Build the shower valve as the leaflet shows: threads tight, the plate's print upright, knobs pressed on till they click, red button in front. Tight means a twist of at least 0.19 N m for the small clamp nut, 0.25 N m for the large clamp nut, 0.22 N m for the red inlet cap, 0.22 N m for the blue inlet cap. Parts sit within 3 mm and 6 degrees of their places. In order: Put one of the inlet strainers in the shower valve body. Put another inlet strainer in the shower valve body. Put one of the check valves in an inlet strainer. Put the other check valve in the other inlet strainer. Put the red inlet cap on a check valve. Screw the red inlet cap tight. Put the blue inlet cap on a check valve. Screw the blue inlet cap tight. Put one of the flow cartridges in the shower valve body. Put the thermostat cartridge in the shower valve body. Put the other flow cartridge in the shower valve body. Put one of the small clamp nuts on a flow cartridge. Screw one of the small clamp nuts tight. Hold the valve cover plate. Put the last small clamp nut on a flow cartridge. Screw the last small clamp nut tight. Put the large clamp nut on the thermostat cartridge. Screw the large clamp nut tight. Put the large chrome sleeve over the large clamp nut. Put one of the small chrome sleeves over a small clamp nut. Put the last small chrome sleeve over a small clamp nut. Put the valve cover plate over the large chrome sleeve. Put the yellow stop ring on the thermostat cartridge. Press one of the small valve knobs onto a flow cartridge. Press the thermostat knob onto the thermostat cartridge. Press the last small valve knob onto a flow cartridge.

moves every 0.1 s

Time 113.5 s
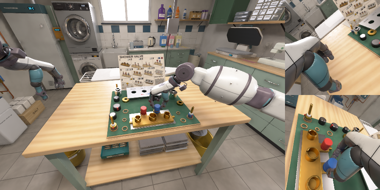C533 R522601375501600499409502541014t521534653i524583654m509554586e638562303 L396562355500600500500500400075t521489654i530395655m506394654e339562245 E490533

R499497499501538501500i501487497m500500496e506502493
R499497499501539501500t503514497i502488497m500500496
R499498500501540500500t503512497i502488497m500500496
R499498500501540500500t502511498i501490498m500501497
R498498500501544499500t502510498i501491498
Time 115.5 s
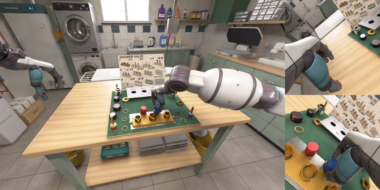C533 R522600375502600500454501589026t521526653i522590655m509554588e638555304 L396562355500600500500500400075t521489654i530395655m506394654e339562245 E490533

R501499501500462502500m500500503
R501500500499463502500m500500502
R501500501499464501500e499500501
R500500501500464501500
R500500501499463501500
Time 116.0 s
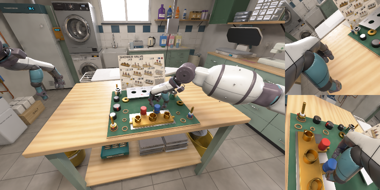C533 R522600375501600501408501538025t521526653i522590655m509554592e639556303 L396562355500600500500500400075t521489654i530395655m506394654e339562245 E490533

R500502500499460500500e479520517
R500501501499456500500e468536522
R499502500498456500500t500503500i500497500
R499501500498461500500t500505500i501495500
R499499500499472499500t500505500
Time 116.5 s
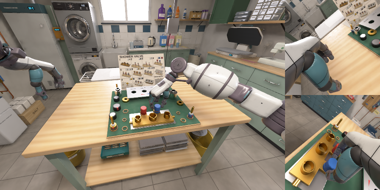C533 R522600375499600500407499463022t521529653i522588655m509554592e625567313 L396562355500600500500500400075t521489654i530395655m506394654e339562245 E490533

R500500499499486499500t500505500i501495500
Rt500501500i500499500
Rt500506499i500494499
R500500500t502515496i502485496m500500497
R500500500500509500500t502521494i503479494m500499496
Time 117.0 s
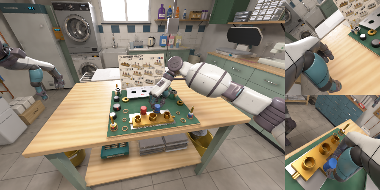C533 R522600375500600500412500452015t521533653i523584654m509554592e621567316 L396562355500600500500500400075t521489654i530395655m506394654e339562245 E490533

R500499500500528500500t502519495i503481495
R500499500500542500500m500500496
R501499500501546500500m500500496
R500498500501545501500t501517496i502484496m500500496
R500498500501542501500t501515496i502485496m500500496e524490480
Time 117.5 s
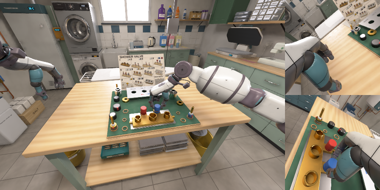C533 R522600375501600499402502520014t521534653i523583654m509553585e635566305 L396561355500600500500500400075t521489654i530395655m506394654e339562245 E490533

R500498500501540501500t502514497i502486497m500500496
R500498500501539501500t502513497i502488497m500500496e510499490
R500498500501538501500t501512497m500501497
R500498500501539500500t501511497i501489497
R499498500501542499500i501490498m500502498
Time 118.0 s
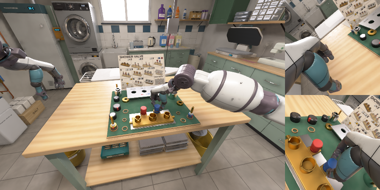C533 R522601375500600498442501581015t521533653i523583654m509554580e639565302 L396562355500600500500500400075t521489654i530395655m506394654e339562245 E490533

R499498500501544499500t502510498
R499498500501546499500
R499499500500548499500i501491498e466506528
R499499500500549499500
R499499500500547498500t501507499i500494499e457492533
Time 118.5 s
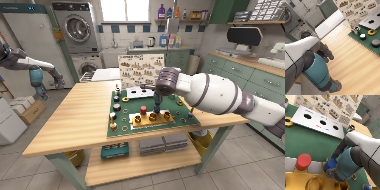C533 R522601375498600499526501597016t521532653i523583655m509556579e624569313 L396562355500600500500500400075t521489654i530395655m506394654e339562245 E490533

R499499500499540497500t500503500i500498500e464478530
R499499500499529497500t501500500i500501500e473472523
Rt501500500e487479512
R500500500500495498500t501499500i500501500
R500500500500473499500i500501500
